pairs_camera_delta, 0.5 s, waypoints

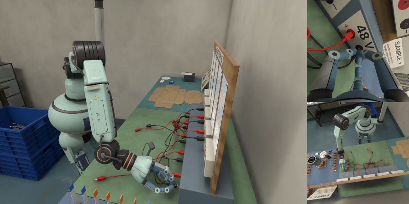R 64 283 608, 90 44 -2, 2 -8 -100, 3, tips 0 -12 145, 2 1 141, -11 8 146. Base. Camera 556, -1 -92 -40

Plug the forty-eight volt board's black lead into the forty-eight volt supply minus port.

position x=+20 y=+4 z=-5 rotation rx=+0.0 ry=+0.0 rz=-0.1 grip=+13 thumb thumb_x=+0 thumb_y=+23 thumb_z=-14 index index_x=-18 index_y=-10 index_z=-16 middle middle_x=+28 middle_y=-19 middle_z=-22 | base forward=+0 left=+0 turn_left=+0.0
